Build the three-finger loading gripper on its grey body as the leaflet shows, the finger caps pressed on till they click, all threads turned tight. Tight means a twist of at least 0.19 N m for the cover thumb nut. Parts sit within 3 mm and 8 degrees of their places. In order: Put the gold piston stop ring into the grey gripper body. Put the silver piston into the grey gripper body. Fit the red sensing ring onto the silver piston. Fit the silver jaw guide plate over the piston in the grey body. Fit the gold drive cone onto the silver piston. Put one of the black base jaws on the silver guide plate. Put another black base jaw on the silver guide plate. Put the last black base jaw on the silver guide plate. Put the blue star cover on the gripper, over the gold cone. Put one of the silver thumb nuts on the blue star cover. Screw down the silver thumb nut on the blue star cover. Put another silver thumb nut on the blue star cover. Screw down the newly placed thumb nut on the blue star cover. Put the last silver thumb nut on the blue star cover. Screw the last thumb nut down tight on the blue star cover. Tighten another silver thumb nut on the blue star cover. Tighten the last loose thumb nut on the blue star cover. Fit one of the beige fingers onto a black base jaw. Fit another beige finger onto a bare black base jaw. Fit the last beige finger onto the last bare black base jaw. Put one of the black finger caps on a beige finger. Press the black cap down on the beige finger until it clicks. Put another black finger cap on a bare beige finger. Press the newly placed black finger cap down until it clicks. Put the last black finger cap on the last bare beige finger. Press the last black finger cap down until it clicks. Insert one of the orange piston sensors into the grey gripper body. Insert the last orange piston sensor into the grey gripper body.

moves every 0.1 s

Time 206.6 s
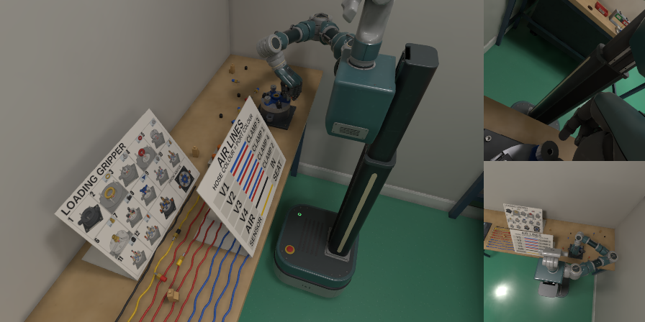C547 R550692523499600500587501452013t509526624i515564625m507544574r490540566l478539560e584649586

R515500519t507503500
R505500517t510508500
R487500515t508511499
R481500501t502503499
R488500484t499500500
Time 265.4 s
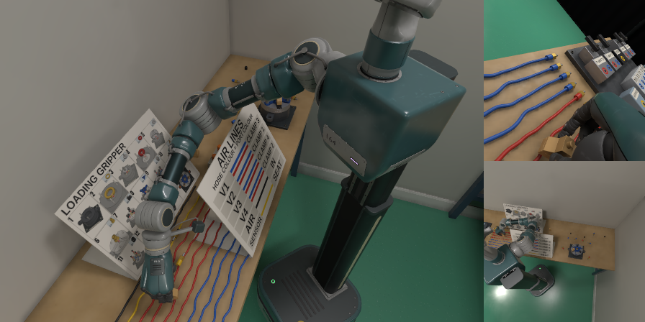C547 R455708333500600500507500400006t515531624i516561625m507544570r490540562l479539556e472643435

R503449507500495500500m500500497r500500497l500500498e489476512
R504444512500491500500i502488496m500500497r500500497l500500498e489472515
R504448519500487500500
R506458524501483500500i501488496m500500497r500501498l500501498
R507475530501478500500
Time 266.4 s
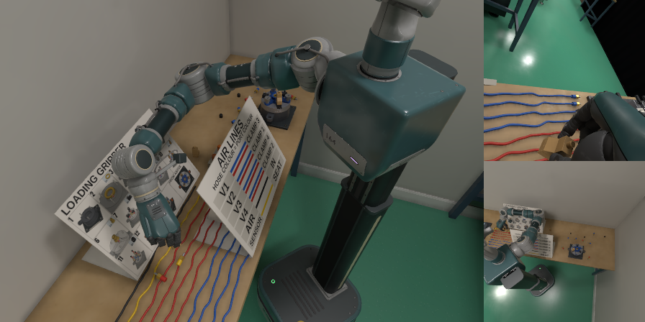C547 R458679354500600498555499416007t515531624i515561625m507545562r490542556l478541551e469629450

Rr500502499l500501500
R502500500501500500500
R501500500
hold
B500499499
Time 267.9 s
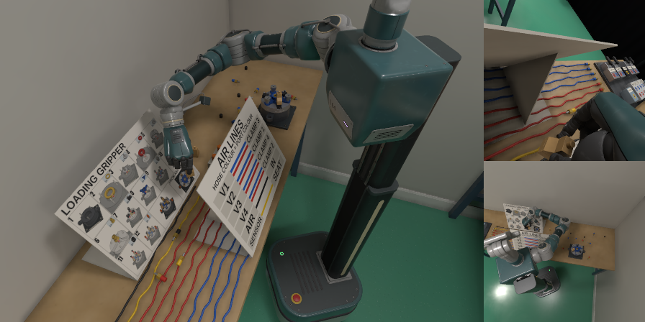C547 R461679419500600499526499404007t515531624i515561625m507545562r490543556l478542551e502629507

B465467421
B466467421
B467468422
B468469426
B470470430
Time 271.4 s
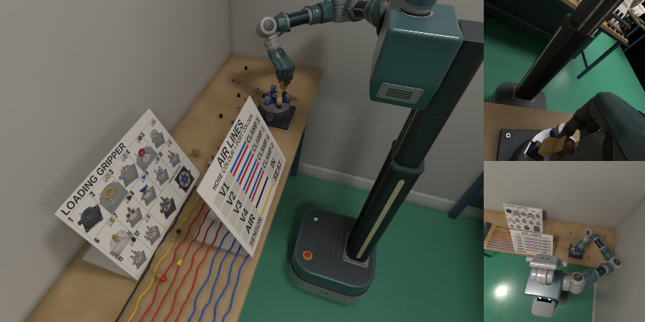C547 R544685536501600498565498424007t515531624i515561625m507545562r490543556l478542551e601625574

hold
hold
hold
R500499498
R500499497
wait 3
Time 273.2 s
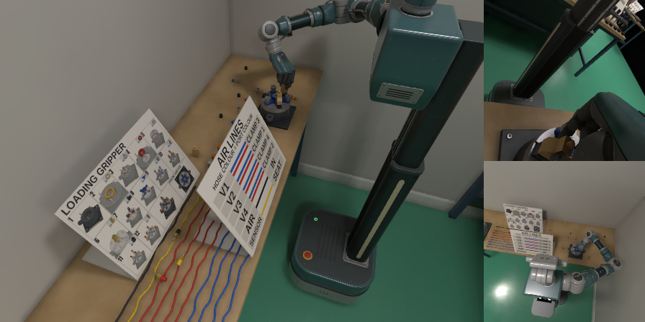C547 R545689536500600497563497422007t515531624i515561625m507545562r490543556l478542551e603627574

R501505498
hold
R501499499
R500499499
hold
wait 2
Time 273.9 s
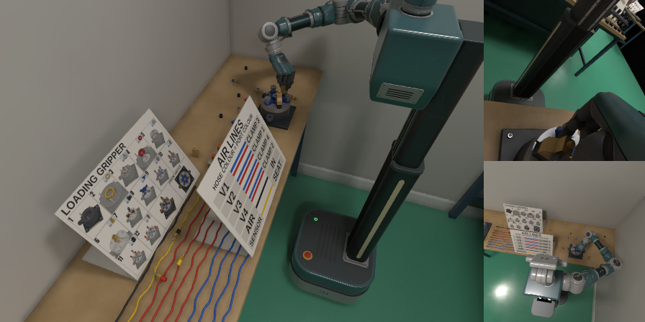C547 R545690536500600497563497422007t515531624i515561625m507545562r490543556l478542551e603627574

hold
Rt502510497i502490497
Rt501505499i501496499
Rt500499500i500501500
hold
Rt500498500i500501500
Rt500498500i500502500
Rt500496500i500504500
Rt500495500i500506500m500499505r500498504l500498504
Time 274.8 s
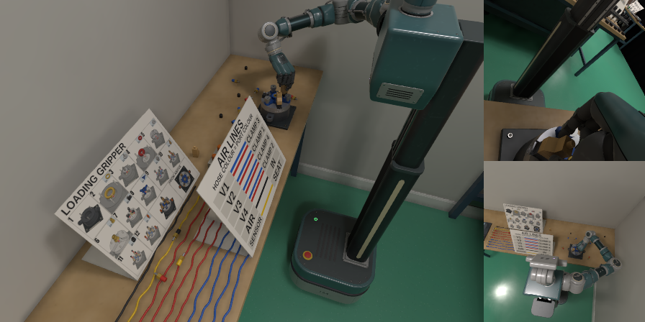C547 R545690536500600497563497422012t515527624i516564626m507545562r490543556l478542551e603627574

Rt500497500m500499506r500499503l500499503
Rm499500507r500498507l501498506
Rm499500506r500499504l501500503
Rm500500505r500500504l500500503
Rm500499504r500500502l500500502
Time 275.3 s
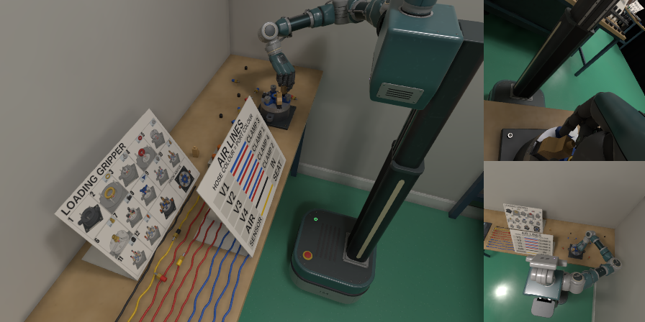C547 R545690536500600497563497422017t515524624i516569626m506544571r490541562l478540557e603627574

R501498499i499500500m500500502r500500502
R501497499m500500501
R500494498m500500501r500500501l501500501
R500489498r500499501
R501483499
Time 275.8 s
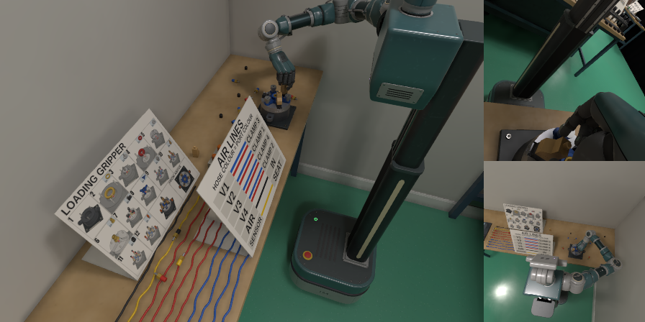C547 R545688536500600497563497422017t515524624i515570626m506543574r490541565l479540559e603626574

R501478499500501500500t500499500i500501500r500499501l500499501
R494479494500506499500t500498500i500502500
R484482488502512497500
R474491482503519495500
R467499477503525495500
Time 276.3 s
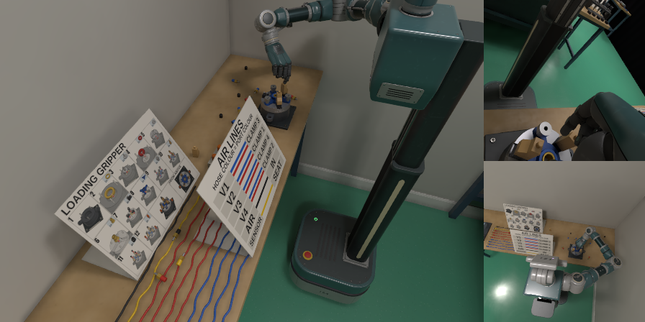C547 R539678532504600499548497413020t515523624i515571626m506544574r490540566l479539560e598625574

R464505474502529494500
R464507474502530494500
R464508475502530494500e478507489
R463508476501529494500e479505489
R463508476500529494500
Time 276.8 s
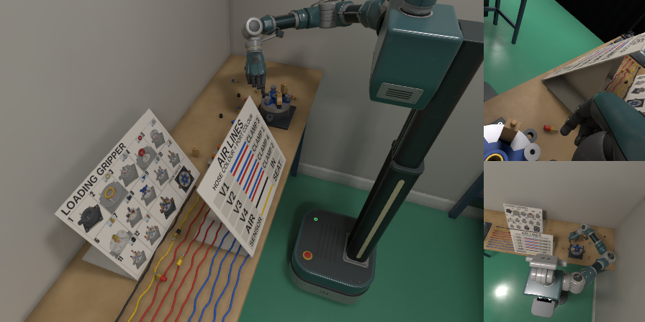C547 R519682519516599497496498400020t515522624i515572626m506544574r490540566l479539560e586629568

R463509476499530494500
R463509476498530494500
R464509476498530494500
R464509476497530494500
R464509477496529495500e485506487
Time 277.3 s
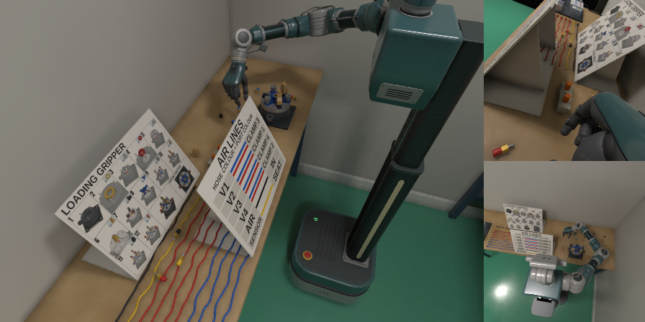C547 R499686506524595483444499417020t515522624i515572626m506544574r490540566l479539560e576634560

R464509477496529496500
R465509477496530496500
R465509476495530496500
R465509476494530497500
R466510477494530498500
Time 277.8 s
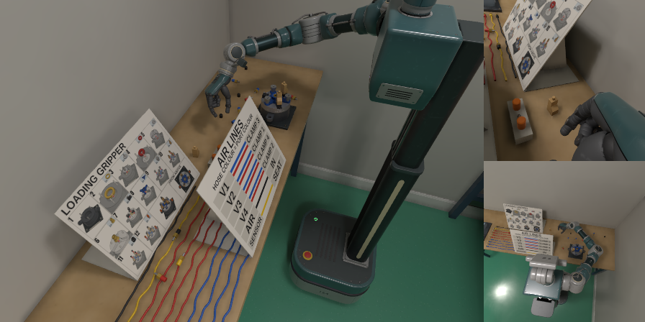C547 R479691493518591462409500459020t515522624i515572626m506544574r490540566l479539560e568637552

R467510477494530499500
R468511477494529500500e485505480
R470514478494527500500e485507477
R476516482495521501500
R486518488497514501500
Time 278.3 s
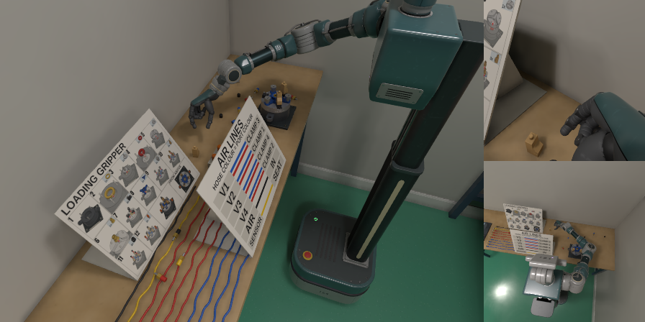C547 R462696482499586448400501504020t515522624i515572626m506544574r490540566l479539560e561641541

R494513494499507501500
R499506497500503500500
R500501499
hold
hold
hold
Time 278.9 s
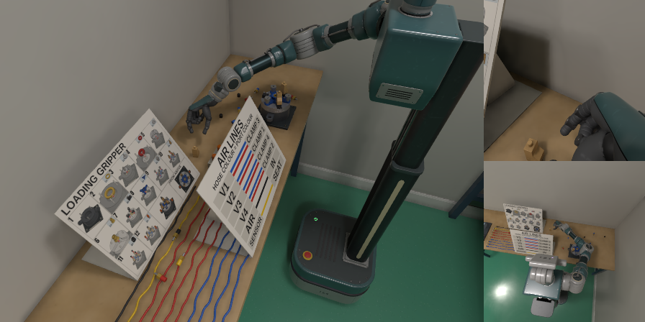C547 R459701479493585447401501514020t515522624i515572626m506544574r490540566l479539560e561644538

R498503487501500501500
R495507475
R494509469501501500500
R495512473
R498521483
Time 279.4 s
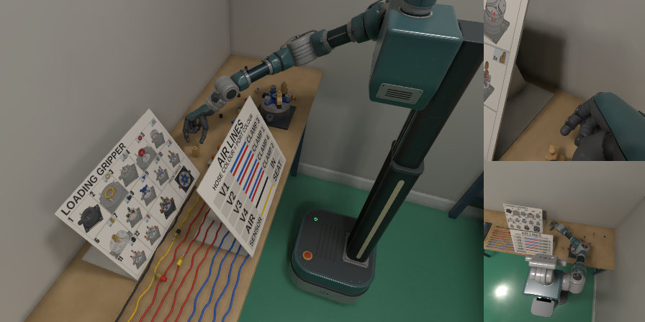C547 R457705469493585448401500514020t515522624i515572626m506544574r490540566l479539560e557646529

R500529494t500503500i500496500e497508483
R501524499t500505500i500494500e499505488
R501513500i500494500e499502493
R501505499500500501500t500504500i500494500
Rt500504500i501494500
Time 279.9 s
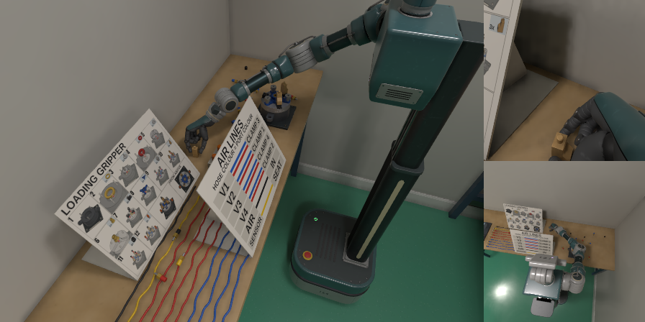C547 R456715467492585448401500514013t515527624i515566626m506544574r490540566l479539560e556649523

Ri501494500
Rt500504500i501493500
Rt500501500i500496499
Rt500506498i500493497m500500498r500500499l500501499
Rt500511497i501490496m500500497r500500497l501500497
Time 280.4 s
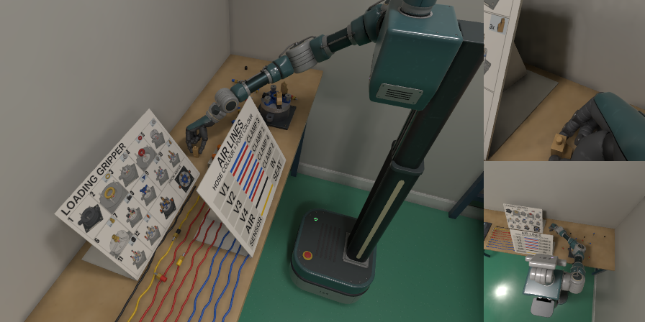C547 R456715467492585448401500514008t515528625i516560626m506544574r490540566l478539560e556649523

R501493499t501513496i502490496m500500497l501501497
R502484499i502489497m500500497r500500497
R505471502500498500500m500500497r500500497l501500497
R510461507500495500500m500500497l500500498
R517456515500491500500t501511497m500500497r500500497l500500498
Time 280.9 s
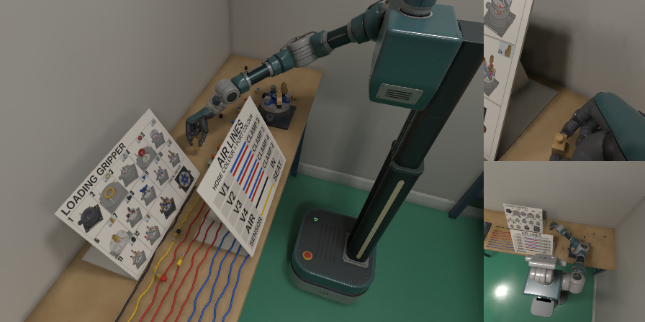C547 R458704469493585448401499511006t515530624i516560626m506544569r490540561l479539555e558646531

R525455522500486500500m500500497r500501497l500500498e511475543
R531460528500482500500
R535465531500480500500m500500497r500501498l500501498
R537472532500479499500
R537478534500478499500
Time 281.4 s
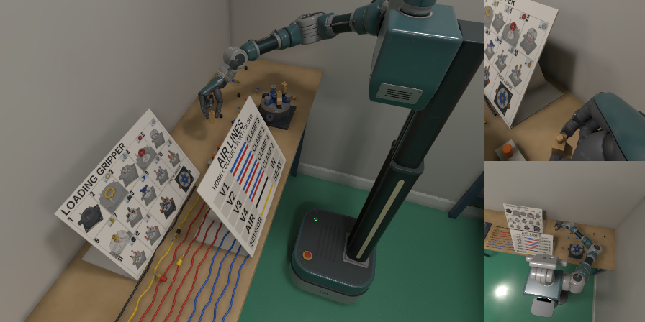C547 R475684485510585449402499480007t515530624i516560626m507544565r490541558l478540552e568635553

R538485535499477499500m500501498r500501499l500501499
R539491535499477500500
R540495536499477500500
R540498536500477499500t502511498r499501499l500501499
R540500536500477499500e513495510
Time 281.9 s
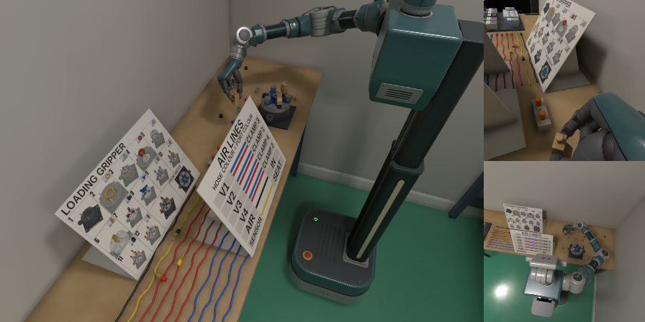C547 R494680503528585455416499446007t515530624i516560626m507545563r490542557l478541552e580634562

R540500535500476499500e511493509
R540500535500476499500e510494508
R539500535500477499500e509495507
R538502534499478499500e509495506
R535505531499480499500
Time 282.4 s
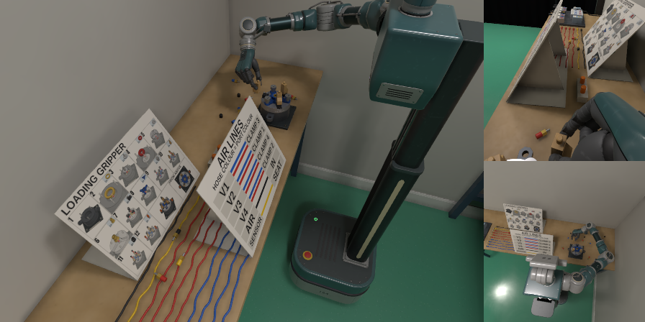C547 R517680525545585472449499414007t516530625i516560626m507545563r490542556l478542551e586631567

R526510523500485499500
R517514513500490500500
R509510506
hold
R501500499
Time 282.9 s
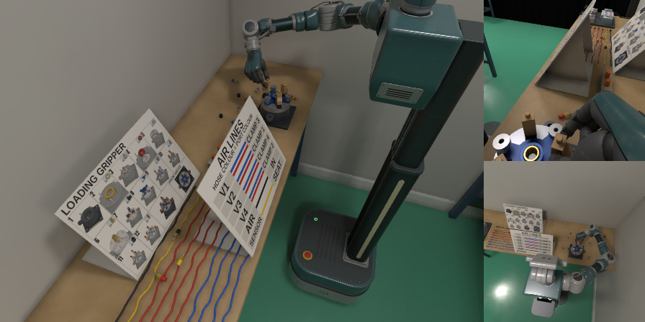C547 R525685533549585479462499407007t516530625i516560626m507545563r490542556l478542551e588631568

hold
hold
R501501499
R501502500500501499500
R500503500
R500503500501501500500
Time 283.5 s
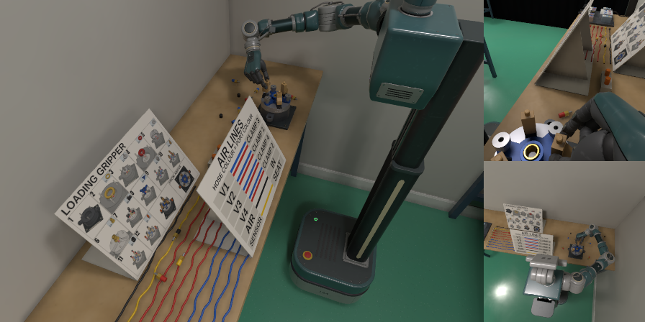C547 R525686533550584478461499408007t516530625i516560626m507545563r490542556l478542551e588632567

R501503499501501500500
R501503499
R501504499
R501504498
R501504498
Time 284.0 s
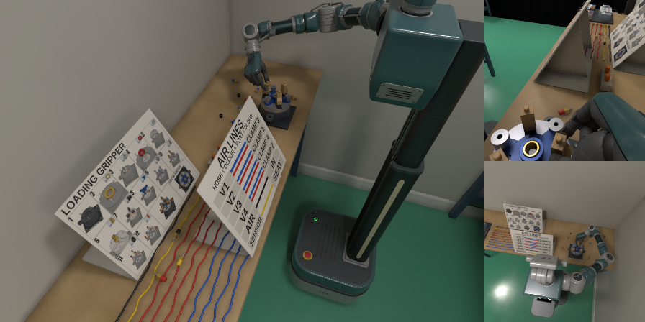C547 R526688533549584479461500408007t516530625i516560626m507545563r490542556l478542551e588633567

R501505499
R501505499
R500504498
R500502498
hold
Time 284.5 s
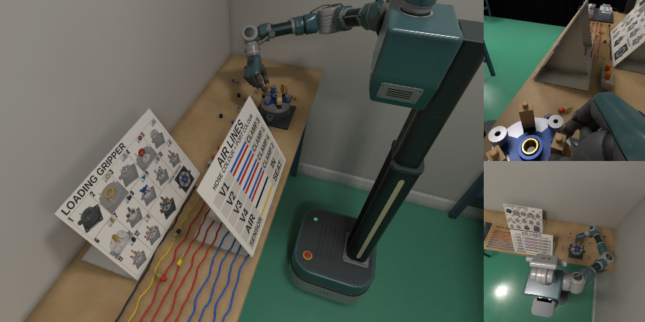C547 R525690533549584479461500408007t516530625i516560626m507545563r490542556l478542551e588634567

hold
Rt500506498i500494498
Rt500499500i500499500
Ri500501500
Rt500499500i500502500
Rt500498500i500502500
Rt500497500i500503500
Rt500494500i500508500m500498503r500500503l501498502
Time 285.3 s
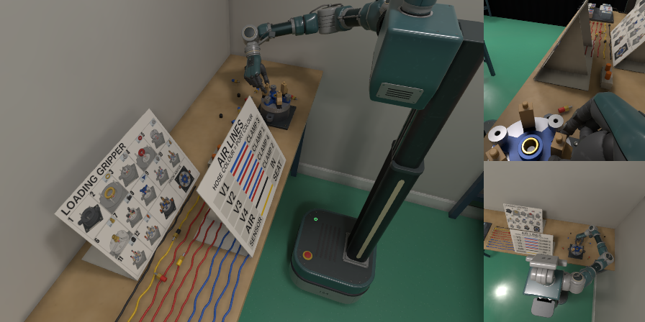C547 R525690533549584479461500408012t516527625i516563626m507545563r490542556l478542551e588634567

Rt499497500i499507500m500498505r500499504l500499502
Rm500499508r501497504l500499504
R501499499i500501500r500499505l500499503
Rm500500502l501498504
Rm500500502r500500504l501498503
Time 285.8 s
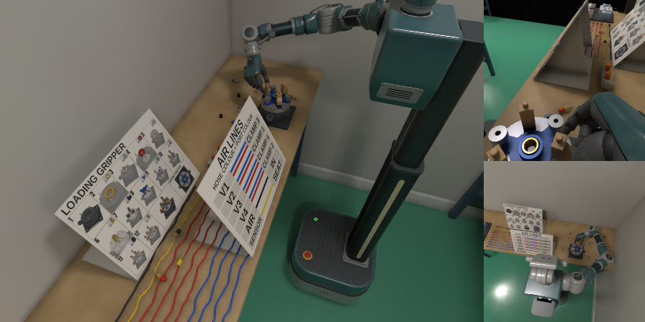C547 R525690533549584479461500408018t515524625i515570626m507543571r490540563l478540556e588634567

Rm500500502r500500502l501499504
Rr500500502l500500502
R501498498m499500502
R501497498r500500501l500500501
R501494499
R501490499i499499499m500501501
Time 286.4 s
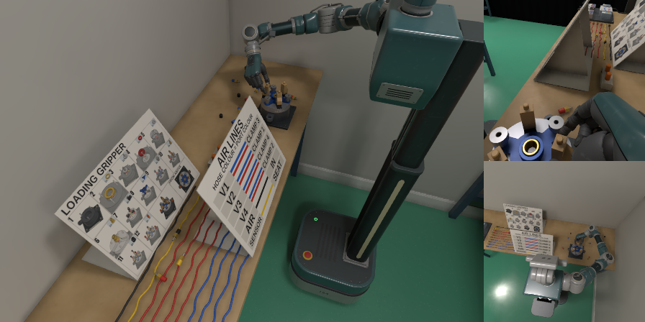C547 R526689533549584479461500408017t515524625i516570626m506543574r490540566l478539560e588633567

R501485499
R500479498
R496480503501502502500
R490488512502505506500
R483501521504509509500t500504499i500498500e502494504
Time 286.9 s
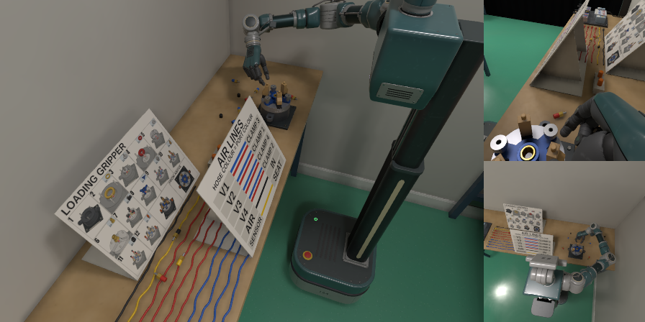C547 R523681536545587478458499409017t515524625i515569625m506544574r490540566l478539560e590630569

R476513528507511512500t501508498i501494499m500500498r500500498l501501498
R472522531509513513500t500503500i500499500m500500499r500499500l501500500
R471526532509513514500t500498500m500500501r500500501
R472527532510513514500m500500501r500500501l500500501
R472528531511513513500t500497500m500500501
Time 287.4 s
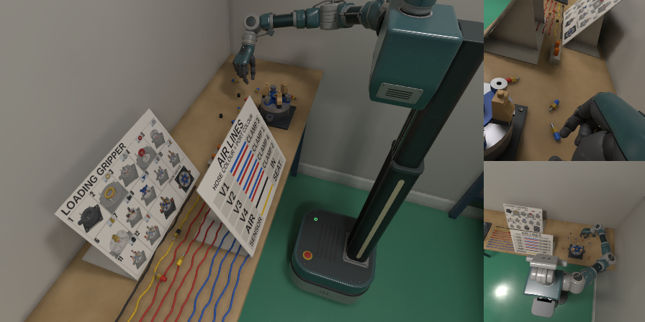C547 R507693553519597484438499422014t515526624i515568625m506544574r490540566l479539560e590631568

R472529529511513512500
R474529527511512511500
R480528521509510509500
R487525514507506506500e490508491
R494519506504503503500e491505493
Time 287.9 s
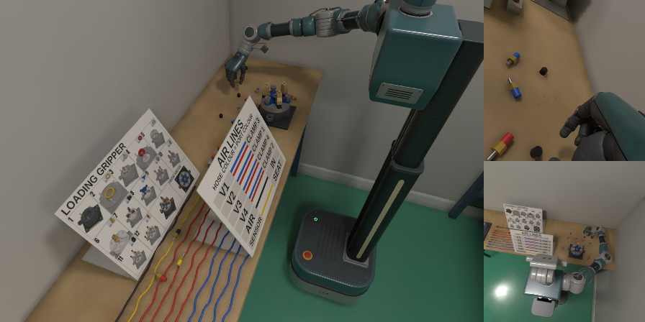C547 R494708567501600498424500435015t515525624i515568625m506543574r490540566l479539560e585637564

R498508501
hold
hold
R508507492501501500500
R513514487
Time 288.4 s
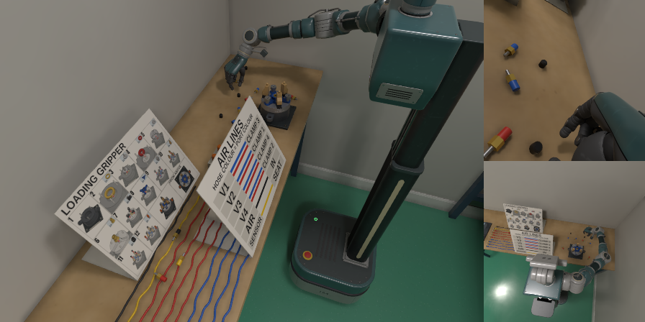C547 R494710567500600500424500436015t515525624i515568625m506543574r490540566l479539560e586638564

R511517490501500501500
R504515496t500502500i500498500
R500512498500500500500t500504500i500496500
R500507499i500496500
R501502498t500504500i500496500
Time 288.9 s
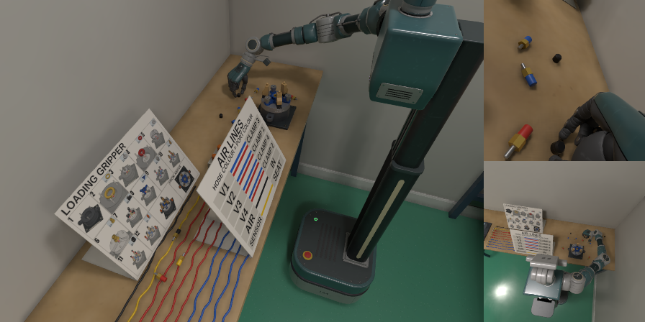C547 R497719564500600500423500436011t515528624i515565625m506543574r490540566l479539560e587641562

R501500498i500496500
Rt499503500i500495500
Rt499503500i500495500
Rt500503500i501495500
R501499499t500499500
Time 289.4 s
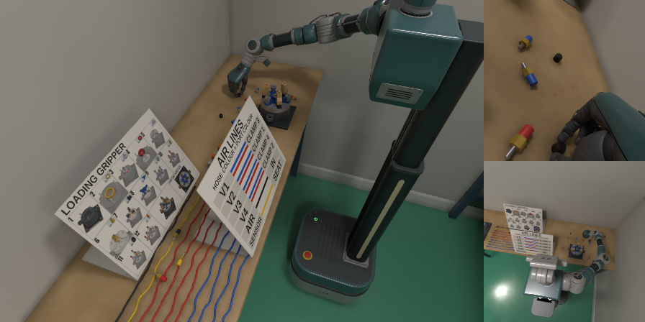C547 R497719564500600500423500436005t515532624i516560626m506544574r490540566l479539560e587641562

Rt501503499i501496498m500500499
Rt501508498i501492497m500500497r500500497l500500498
Rt501512496i501491496l501500497
R502499499t501512497m500500497r500500497
Rm500500497r500500497l501501497
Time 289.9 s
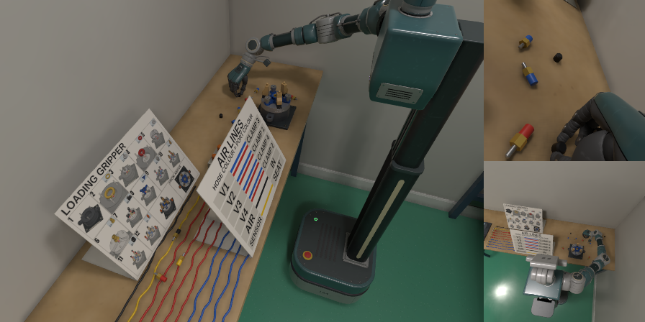C547 R497719564500600500423500436003t515533624i516558625m506544571r490540563l479539557e588641562

Ri501490497m500500497r500500497
Rt501510497m500500497r500500497l500500498
Rm500500497r500500497l500500498
R500495499
R500488499i502490497m500500497r500501497l500501498
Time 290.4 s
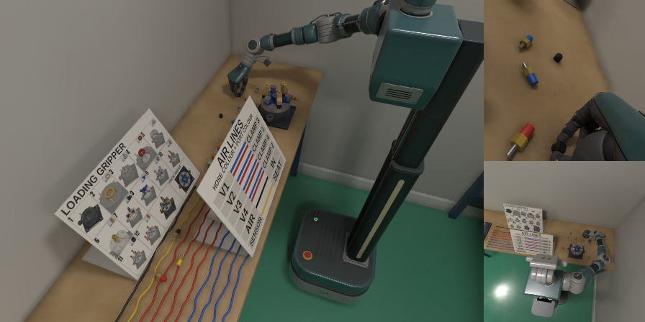C547 R497719564500600500423500436003t515533624i516558625m506544567r490540559l479540554e588641563

R505478494
R512467487500499500500m500500497l500501498
R521459478500497500500
R528455469500496500500m500501498r500501499l500501499e533475521
R533454463500496500500
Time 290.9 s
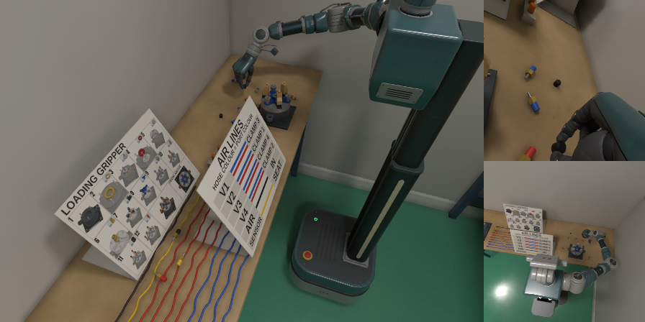C547 R505701556499600501425500433003t515533624i516558625m507544563r490541557l478541551e601632572

R535454460500496500500
R535458460499495499500r499502499
R533460462499495499500
R529470467499496499500
R523484474499497499500
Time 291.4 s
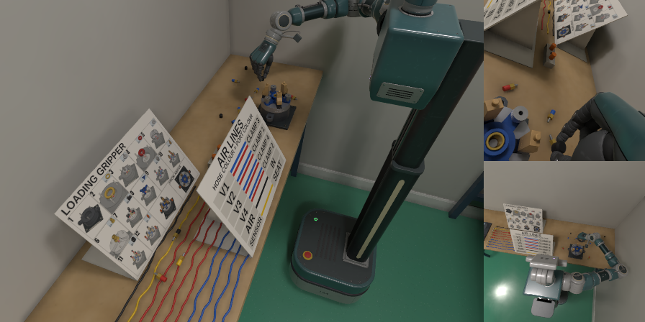C547 R521681538499600501430500428003t515533624i516558625m506545563r490543556l478542551e616621578

R514495483
R506499492
hold
hold
hold
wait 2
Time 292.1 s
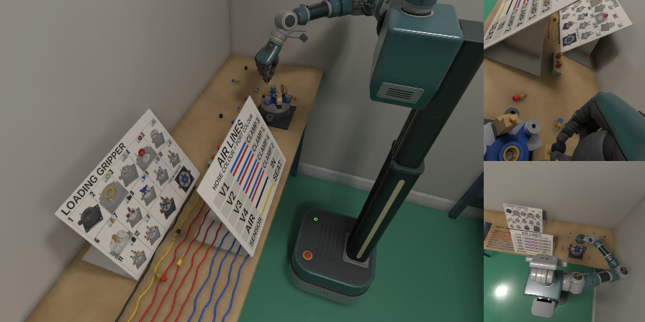C547 R527679533500600500432500427003t515533624i516558625m506545563r490543556l478542551e618620578

R500500498
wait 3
R500500499
R500502500501500500500
R501504500
R501505499
R501505499
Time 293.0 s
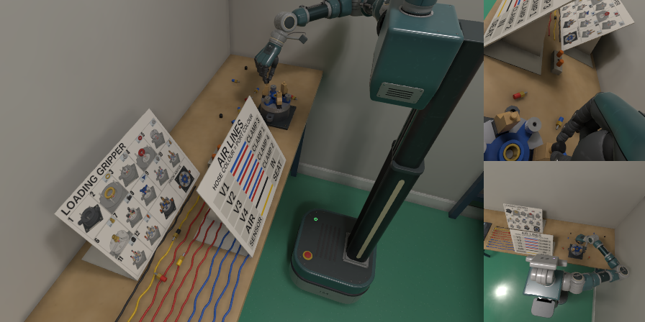C547 R526680533500600500432500427003t515533624i516558625m506545563r490543556l478542551e618621578

R501505498
R501505498
R501505498t502510497
R500504499
hold
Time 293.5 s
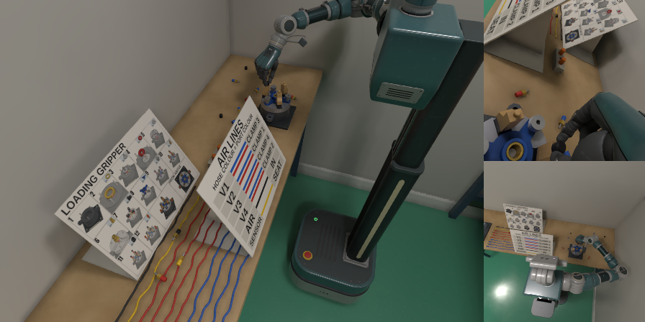C547 R526683533500600501432500427003t516533624i516558625m506545563r490543556l478542551e617622578

hold
hold
Rt501505499i501495499
Rt499500500i500499500
Rt500499500i500501500
Rt500498500i500502500
